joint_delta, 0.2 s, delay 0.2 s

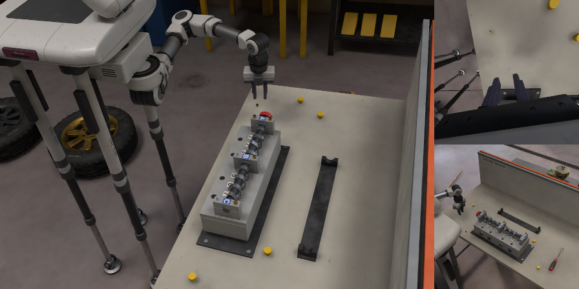R joints -95 100 82 120 77 92 52, 583 225 959, 0 0 -100, 98 21 0, 28. Torso joints 616. Base. Camera 1005 -1088 1997, -32 66 -68, 93 34 -11

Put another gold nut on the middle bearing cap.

R411460566480565465494500 B500500500
